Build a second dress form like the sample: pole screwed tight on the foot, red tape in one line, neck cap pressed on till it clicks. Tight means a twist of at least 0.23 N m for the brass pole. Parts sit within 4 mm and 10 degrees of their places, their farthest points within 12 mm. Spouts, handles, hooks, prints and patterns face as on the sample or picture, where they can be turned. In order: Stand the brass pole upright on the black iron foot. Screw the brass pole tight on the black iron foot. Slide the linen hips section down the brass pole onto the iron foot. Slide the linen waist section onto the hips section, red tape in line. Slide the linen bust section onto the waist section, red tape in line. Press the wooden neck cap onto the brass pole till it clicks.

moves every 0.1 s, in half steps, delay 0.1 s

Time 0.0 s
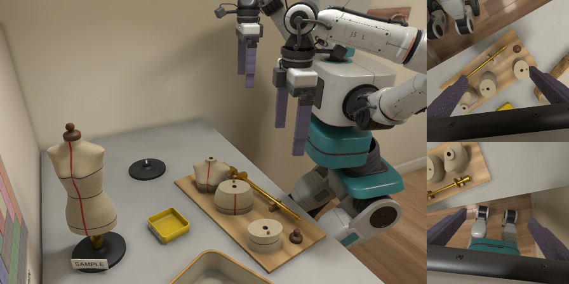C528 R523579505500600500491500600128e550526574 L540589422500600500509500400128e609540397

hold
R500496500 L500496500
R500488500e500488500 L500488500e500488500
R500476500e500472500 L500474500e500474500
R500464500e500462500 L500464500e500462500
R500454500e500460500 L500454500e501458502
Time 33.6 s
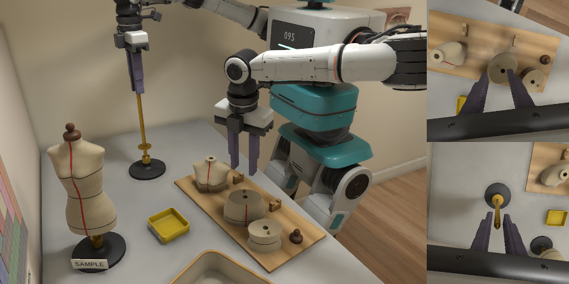C528 R441580486500600500568500427022e481518550 L515612425505600508582500442040e575532380

R500500500500400500500
R500502500502400499500
R500500500502398499500
R502500499499398498500e498502501
R500500500499398498500
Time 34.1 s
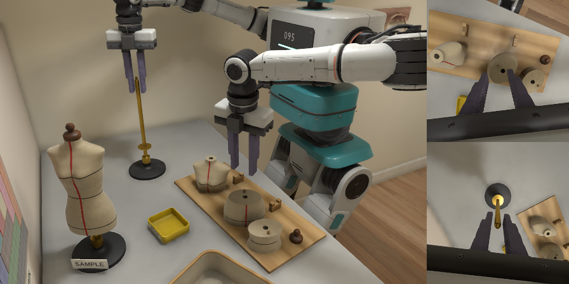C528 R441581486500600500599500514022e480521550 L515612425505600508582501442040e575532380

R500500500500398500500
R500502500500398500500
R500500500500398500500
R500500500500404500478
R500500500500436500500
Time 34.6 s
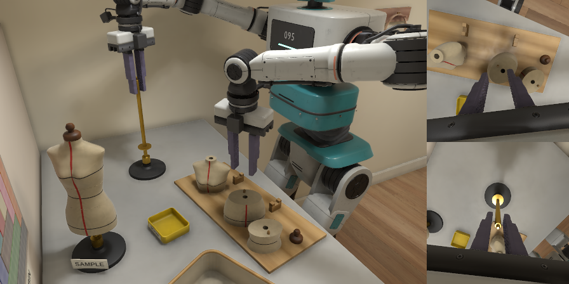C528 R441581486500600500546500589022e479523550 L515612425505600508582500442040e575532380

R500500500500470500500
R500500500500488500500
hold
hold
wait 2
R500500500500544500500
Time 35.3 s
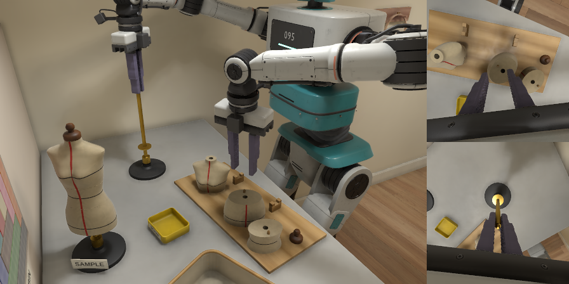C528 R441581486500600500533500594011e479523550 L515612425505600508582500442040e575532380

R500500500500588500500
R500500500500602500500
R500500500500602500500e505486496
R500500500500604500500
R500500500500604500500
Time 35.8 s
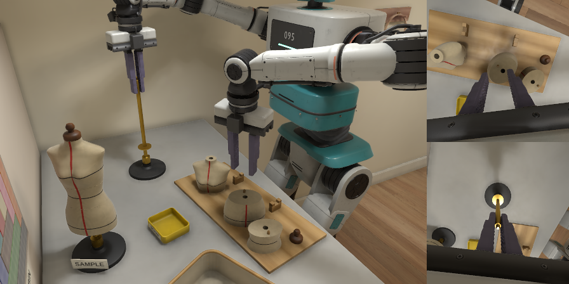C528 R441581486500600500591500541011e479521550 L515612425505600508582500442040e575532380

R500500500500602500500
R500500500500602500500
R500500500500604500500
R500500500500604500500
R502500499500602500500e506486498
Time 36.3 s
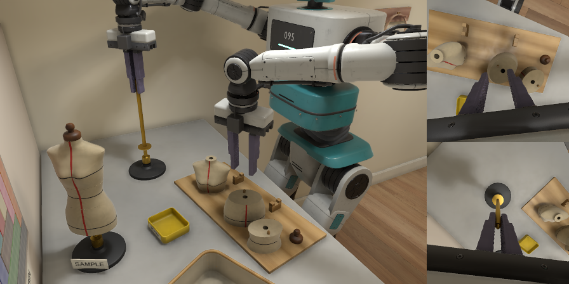C528 R441581486500600500585500447011e480519550 L515612425505600508582500442040e575532380

R502500499500602500500
R502500499500604500500
R502500499500604500500
R502500499500602500500
R502500499500602500500
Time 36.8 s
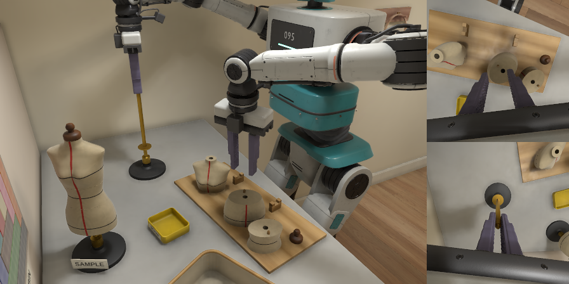C528 R441581486500600500504500400011e482516549 L515612425505600508582500442040e575532380

R502500499500604500500e509484495
R502500499500604500500
R502500499500602500500
R502500499500602500500
R502500499500602500500
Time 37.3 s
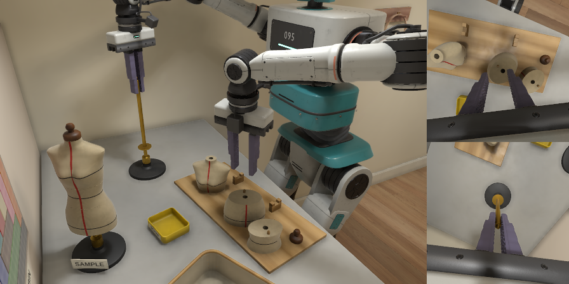C528 R441581486500600500420500441011e483513548 L515612425505600508582500442040e575532380

R501500497500604500500
R501500497500604500500
R501500497500596500511
R500500500500560500500
hold
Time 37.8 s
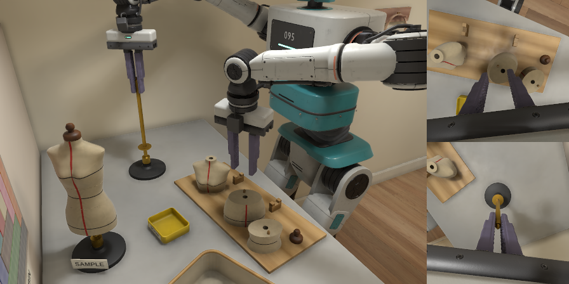C528 R441581486500600500404500528011e485510547 L515612425505600508582500442040e575532380

hold
hold
hold
R500500500500494500500
R500500500500458500500e499500498
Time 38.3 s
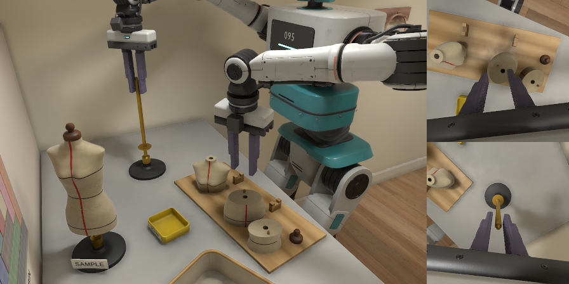C528 R441581486500600500405500531022e485510547 L515612425505600508582500442040e575532380

R500500500502418499500
R500500500500400500500
R498500501500398500500
R498500501500398500500
R500500500500398500500
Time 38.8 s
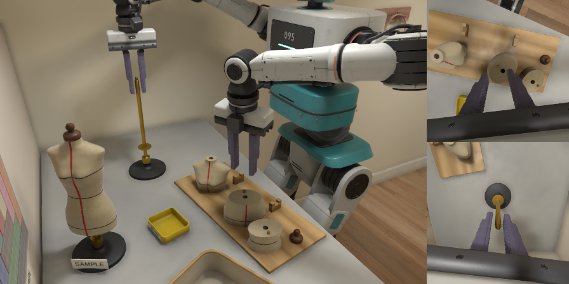C528 R441581486500600500412500453022e483513548 L515612425505600508582500442040e575532380

R500500500500400500500
R500500500500400500500
R500500500500398500500
R500502500500398500500
R500500500500398500500e496506501
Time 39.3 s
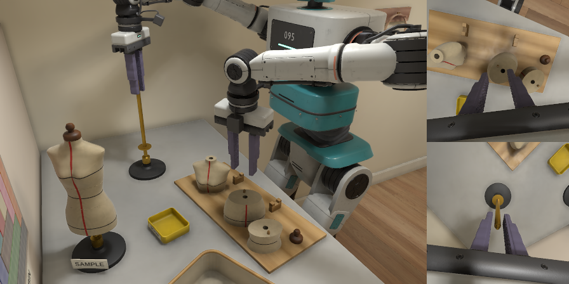C528 R441581486500600500488500401022e481516549 L515612425505600508582500442040e575532380

R500500500500398500500
R500500500500398500500
R500502500500398500500
R500500500500398500500
R500500500500398500500
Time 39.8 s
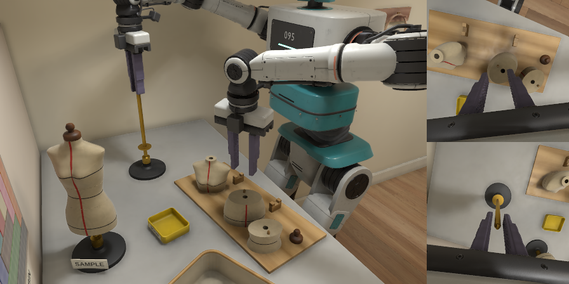C528 R441581486499600500575500433022e480519550 L515612425505600508582500442040e575532380

R500500500500398500500
R500500500502398499500
R500500500502398499500e499504496
R502500499499398498500
R500500500499398498500
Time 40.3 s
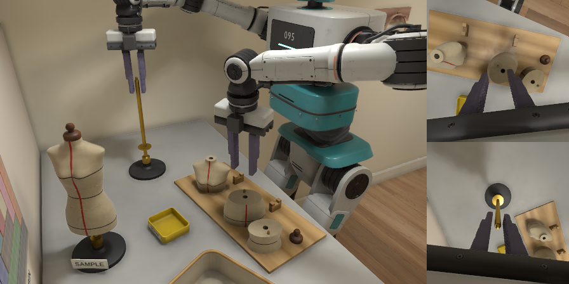C528 R441581486500600500597500524022e479521550 L515612425505600508582501442040e575532380

R500500500500398500500
R500500500500398500500
R500500500500404500478
R500500500500436500500
R500500500500470500500
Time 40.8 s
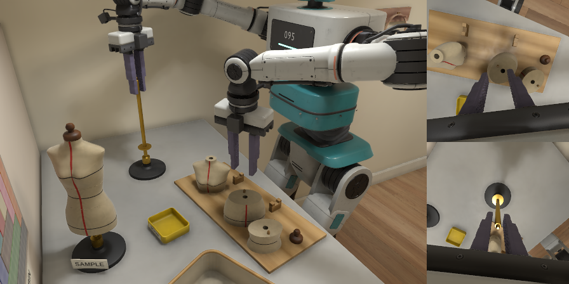C528 R441581486500600500546500589022e478523550 L515612425505600508582500442040e575532380

R500500500500490500500
hold
hold
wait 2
R500500500500544500500
R500502500500586500500e504490499
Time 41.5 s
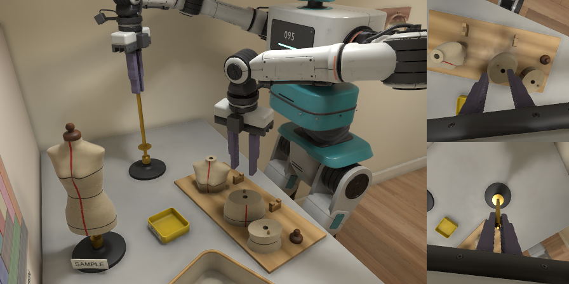C528 R441581486500600500537500593011e478524550 L515612425505600508582500442040e575532380

R500502500500602500500
R500502500500602500500
R500502500500602500500
R500502500500604500500
R500502500500604500500
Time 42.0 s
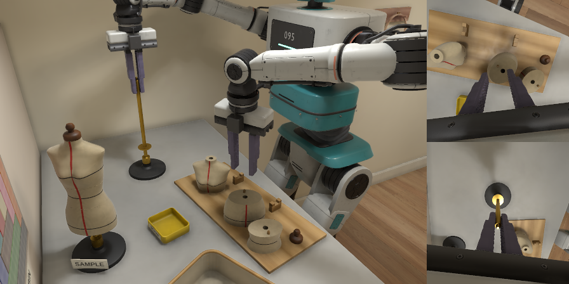C528 R441581486500600500597500523011e479521550 L515612425505600508582500442040e575532380

R500502500500602500500e506486498
R500502500500602500500
R500502500500604500500
R500502500500604500500
R502502499500604500500
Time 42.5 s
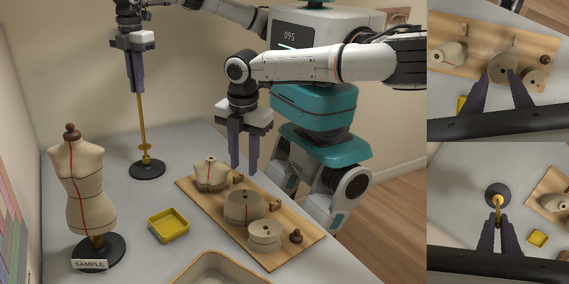C528 R441581486500600500573500432011e481518550 L515612425505600508582500442040e575532380

R502502499500602500500
R502502499500602500500
R502502499500602500500e507484495
R502502499500604500500
R502502499500604500500
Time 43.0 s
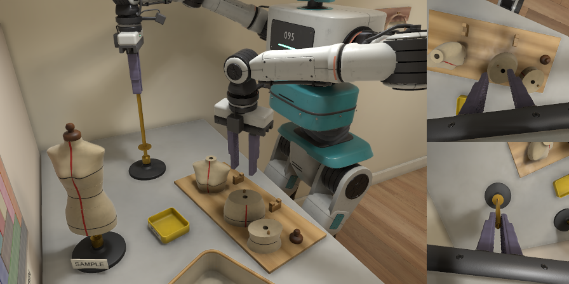C528 R441581486500600500485500401011e482515549 L515612425505600508582500442040e575532380

R502502499500602500500
R502502499500602500500
R502502499500602500500
R501502497500602500500
R501502497500604500500
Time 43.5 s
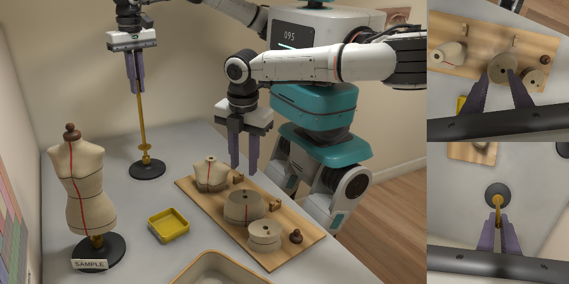C528 R441581486500600500410500457011e484512548 L515612425505600508582500442040e575532380

R501502497500604500500
R501502497500596500511e513484489
R501502497500560500500
hold
L500500500
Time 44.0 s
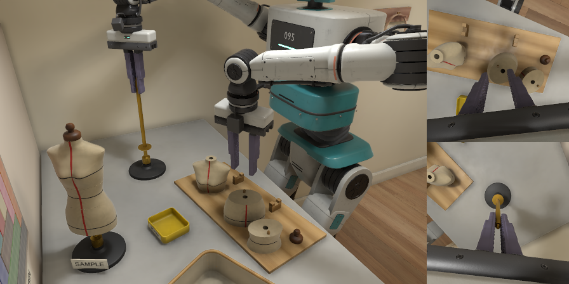C528 R441581486500600500405500532011e486510546 L516612425505600508582500442040e575532380

R500500500
hold
R498498501500492500500
R500500500500458500500
R500500500500420500500
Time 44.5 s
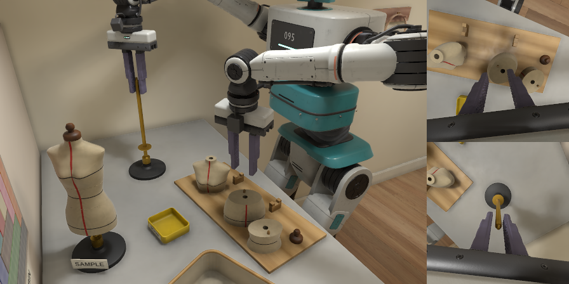C528 R441581486500600500403500525022e485510547 L516612425505600508582501442040e575532380

R498500501500402500500
R498500501500398500500
R500500500500398500500
R500500500500398500500
R500502500500398500500
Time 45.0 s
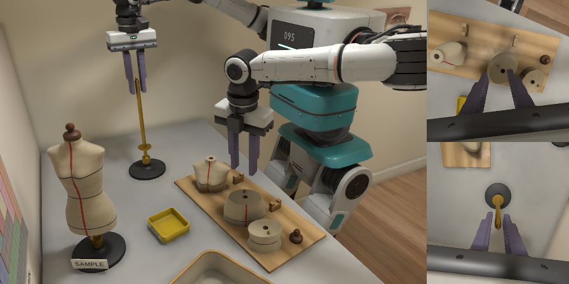C528 R441581486500600500422500438022e483514548 L516612425505600508582501442040e575532380

R500500500500398500500
R500500500500398500500
R500500500500398500500
R500500500500398500500e496504501
R500502500500398500500
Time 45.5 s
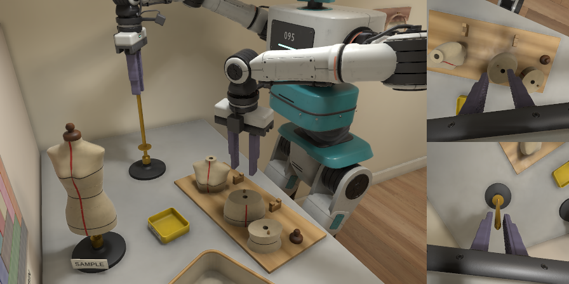C528 R441581486500600500507500400022e481517549 L516612425505600508582500442040e575532380

R500500500500398500500
R500500500500398500500
R500500500500398500500
R500502500500398500500
R500500500500398500500
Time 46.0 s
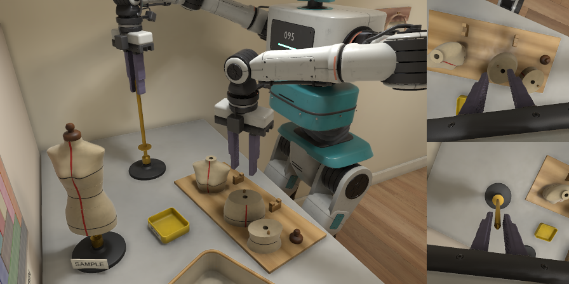C528 R441581486500600500586500449022e480520550 L516612425505600508582500442040e575532380

R500500500499398498500
R500500500502398499500
R500500500500400500500e499502498
R502500499500398500500
R500500500500398500500
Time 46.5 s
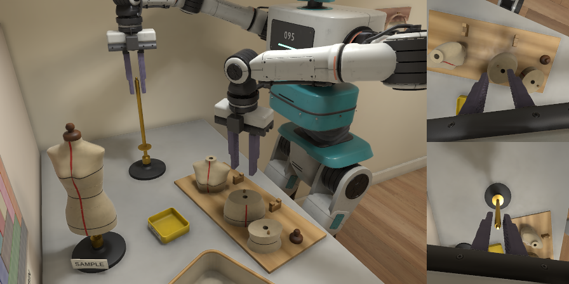C528 R441581486500600500591500542022e479522550 L516612425505600508582500442040e575532380

R500500500500398500500
R500500500502404499478
R500500500502436499500
R500500500500470500500
R500500500500490500500
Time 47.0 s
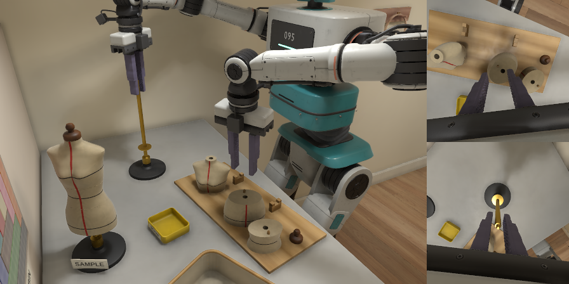C528 R441581486500600500536500593022e479524550 L516612425505600508582501442040e575532380

hold
hold
hold
hold
R500500500500542500500
R500500500500586500500
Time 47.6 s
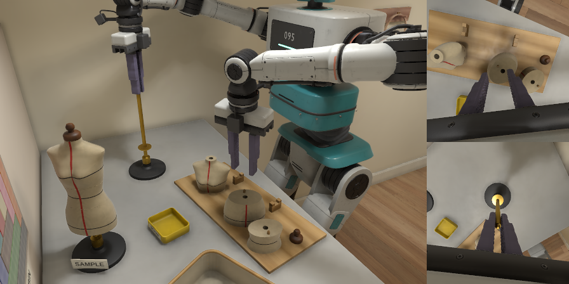C528 R441581486500600500537500593011e479524550 L516612425505600508582500442040e575532380

R500500500500602500500
R500500500500604500500e506484498
R500500500500604500500
R500500500500602500500
R500500500500602500500 L500500500
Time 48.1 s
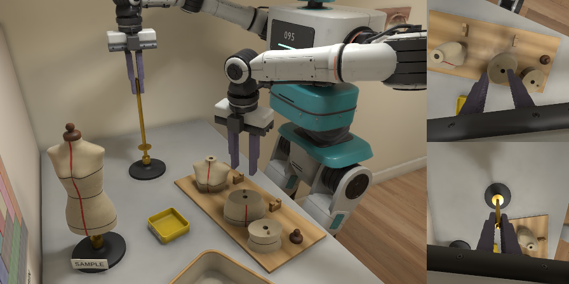C528 R441581486500600500599500513011e480521550 L516612425505600508582500442040e575532380

R500500500500604500500
R500500500500604500500
R500500500501602502500
R502500499501602502500
R501500502500604500500
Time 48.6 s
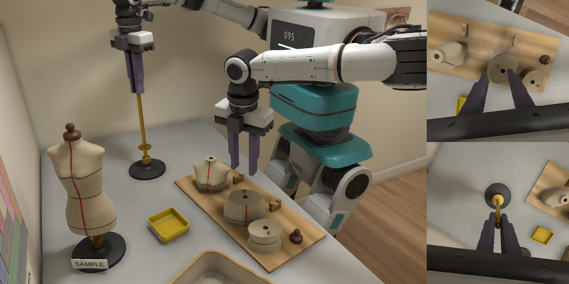C528 R441581486500600500566500425011e480519549 L516612425505600508582500442040e575532380

R500500500500604500500e507484497
R502500499501602502500
R502500499501602502500
R500500500500604500500
R500500500500604500500
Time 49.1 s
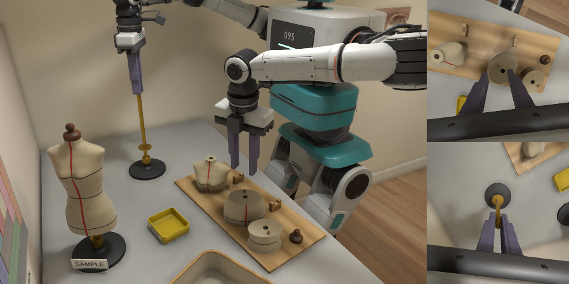C528 R441581486500600500475500403011e482516549 L516612425505600508582500442040e575532380

R502500499501602502500
R502500499501602502500
R502500499500604500500
R500500500500604500500
R501500497502602499500e512484487
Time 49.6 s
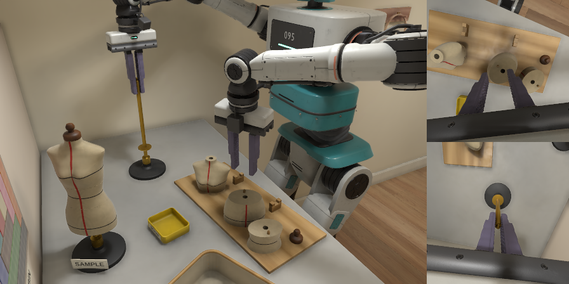C528 R441581486500600499406500467011e483513548 L516612425505600508582500442040e575532380

R501500497502602499500
R500500500501596502511
R498500501500560500500
R498500501500522500500
hold
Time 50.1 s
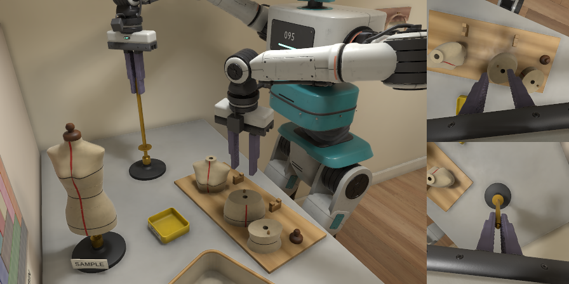C528 R441581486500600499405500532013e485510547 L516612425505600508582500442040e575532380

hold
hold
R500500500502492499500
R500500500502456499500
R500500500500418500500
